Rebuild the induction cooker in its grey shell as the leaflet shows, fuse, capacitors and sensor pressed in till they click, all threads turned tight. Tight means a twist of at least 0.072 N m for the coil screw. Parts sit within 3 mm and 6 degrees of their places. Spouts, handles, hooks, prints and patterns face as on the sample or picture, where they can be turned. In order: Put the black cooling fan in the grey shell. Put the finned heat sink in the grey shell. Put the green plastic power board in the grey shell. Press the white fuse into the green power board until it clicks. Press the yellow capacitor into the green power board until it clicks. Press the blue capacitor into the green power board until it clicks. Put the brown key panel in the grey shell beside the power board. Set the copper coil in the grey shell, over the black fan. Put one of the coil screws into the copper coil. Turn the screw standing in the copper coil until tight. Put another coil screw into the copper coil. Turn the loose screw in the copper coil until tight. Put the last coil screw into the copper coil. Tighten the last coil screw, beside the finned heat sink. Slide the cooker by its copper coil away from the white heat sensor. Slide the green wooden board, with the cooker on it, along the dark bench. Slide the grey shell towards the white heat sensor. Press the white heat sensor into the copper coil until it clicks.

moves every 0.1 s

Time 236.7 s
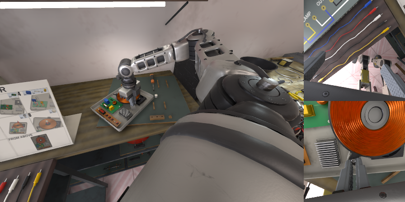C545 R472602349500600500554500584008e541526350 L382551228500600500561500579110e408486161 E448545

R499500498500545500500e497497500
R498500499500546500500
R498500499500546499500
R498500500500546499500
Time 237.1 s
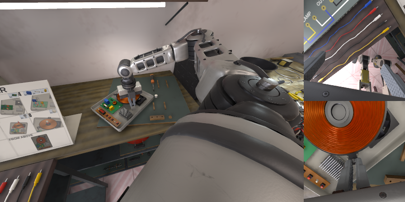C545 R471602349500600500595500531008e540526350 L382551228500600500561500579110e407486161 E448545

R498500500500546500500
R498500500500543500500
R499500500500526500500
R500500500500509500505
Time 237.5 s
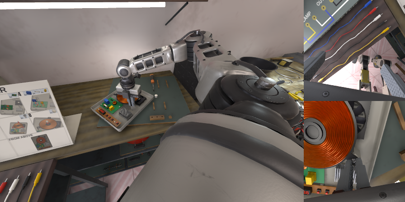C545 R470602349500600500597500474008e539527350 L382551228500600500561500579110e407486161 E448545

hold
hold
hold
R500500500500497500500
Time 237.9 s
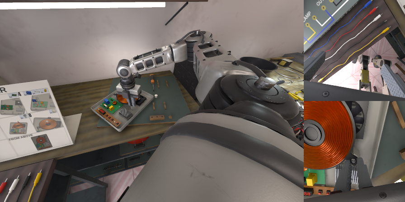C545 R470603349500600500596500473013e540527350 L382551228500600500561500579110e407486161 E448545

R501500500500480500500e499497500
R502500500500463500500 Le499502499
R502500500500456500500
R503501500500454500500e501497499
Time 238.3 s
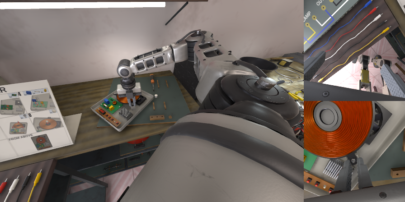C545 R471602349500600500596500527013e540527350 L382551228500600500561500579110e407487161 E448545

R502500501500454500500
R501499501500454500500
R501500502500454500500
R502500502500457500500
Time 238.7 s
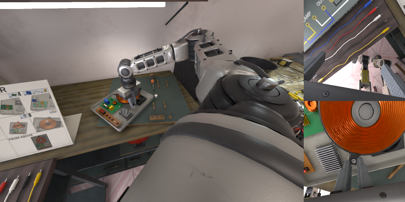C545 R472602349500600500557500582013e540526350 L382551228500600500561500579110e407487161 E448545

R501500501500474500500
R500500500500491500500
hold
hold
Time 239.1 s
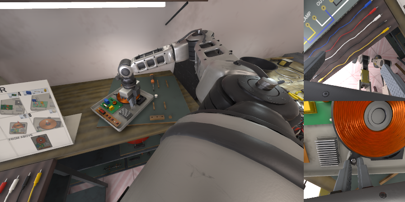C545 R472602349500600500543500590013e541526350 L382551228500600500561500579110e407486161 E448545

R500500500500500500496
hold
R500500500500500500497
hold
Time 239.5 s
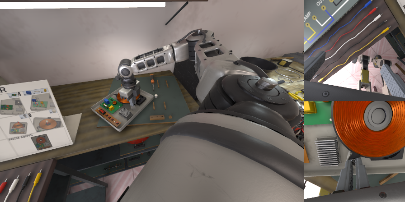C545 R472602350500600500543500590007e541526350 L382551228500600500561500579110e407486161 E448545

hold
hold
R500500500500504500500
R499500500500520500500
R499500499500537500500e499498500
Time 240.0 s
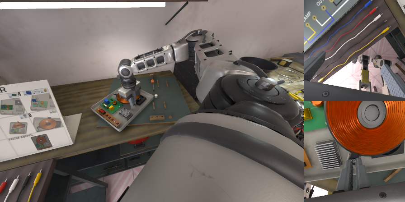C545 R472602349500600500561500580007e541527350 L382551228500600500561500579110e407487161 E448545

R498500499500544500500
R498500499500546500500
R498500500500547500500
R498500500500547500500e498499500
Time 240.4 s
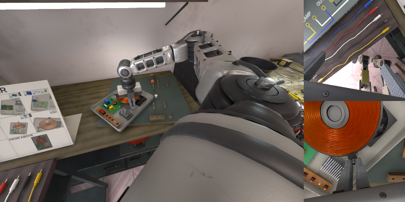C545 R471603349500600500597500523007e540527350 L382551228500600500561500579110e407487161 E448545

R498500500501547500500
R498500500501544500500
R499500500500527500500
R500500500499510500506
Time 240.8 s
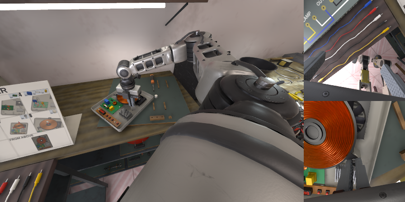C545 R470603349500600500597500474011e539527350 L382552228500600500561500579110e407487161 E448545

hold
R500500500500497500500
R501500500500481500500
R502500500500463500500e501497500 Le501500500
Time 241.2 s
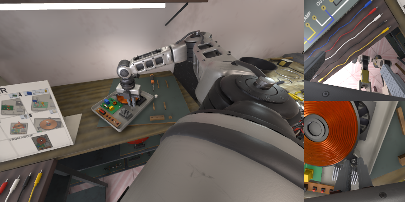C545 R471603349500600500600500493013e540528350 L382552228500600500561500579110e407487161 E448545

R502500500500455500500
R502499500500454500500
R502500501500454500500
R502500501500454500500e502499500
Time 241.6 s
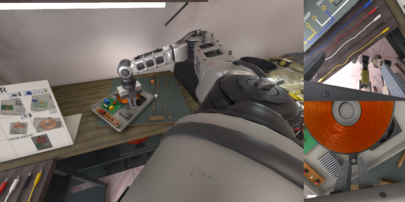C545 R471603349500600500581500559013e540527350 L382551228500600500561500579110e407486161 E448545

R502500502500455500500
R501501502500458500500
R501501501500473500500
hold
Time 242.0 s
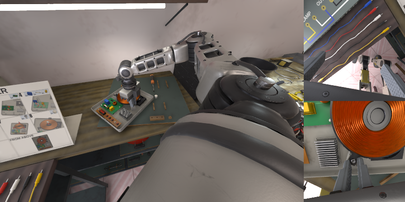C545 R472604350500600500543500590013e541528350 L382552228500600500561500579110e407487161 E448545

hold
hold
R500491500
R499483501500502501500
